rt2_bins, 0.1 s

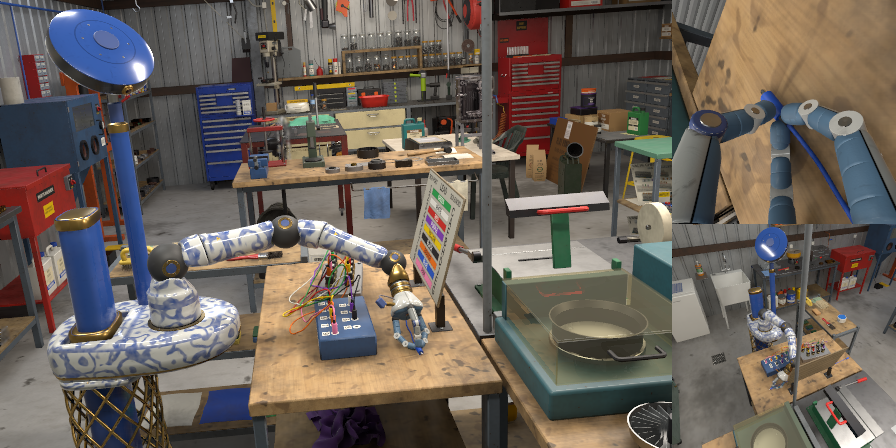R 715 -173 912, 11 -74 -67, -10 66 -75, 7, tips 0 -17 146, 9 1 143, -8 1 143. Base. Camera 471 -1662 1685, 3 96 -27, 100 -6 -7

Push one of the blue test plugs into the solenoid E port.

0 128 128 128 128 128 128 254 128 128 128 128 128 128 128 129 128 128 128 128
